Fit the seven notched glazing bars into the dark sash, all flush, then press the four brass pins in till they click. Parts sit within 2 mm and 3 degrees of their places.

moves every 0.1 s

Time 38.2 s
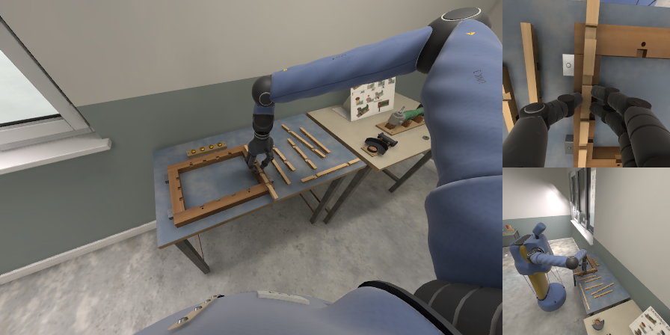C547 R505649385498600499408497461010t500483676i515516678m485516678e606524367 E495547

Rt500529485i500476489m500477490
hold
hold
R499489499
R498481499500499500500
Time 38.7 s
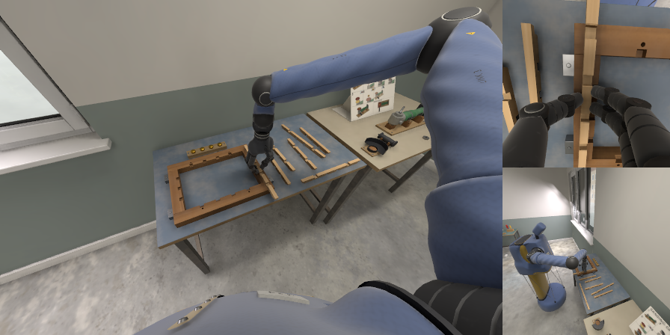C547 R505649384498600498408497461009t500484676i515516678m485516678e606524367 E495547

R491479497500493500500
R483485495500487500500
R476491495500481500500e478491506
R472495495500477500500
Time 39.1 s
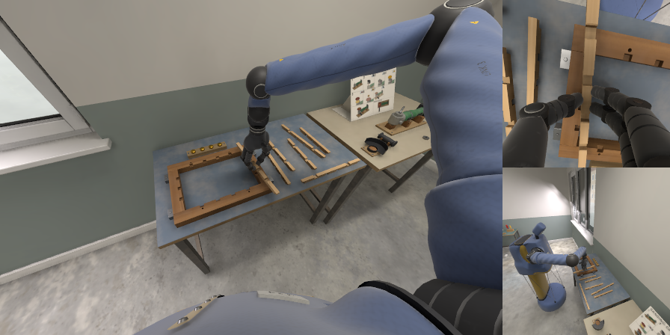C547 R499642383498600498416497445009t500484676i515516678m485516678e601519368 E495547

R470497494500473500500
R471499494500472500500
R471499494500471500500e471494507
R471498494500470500500
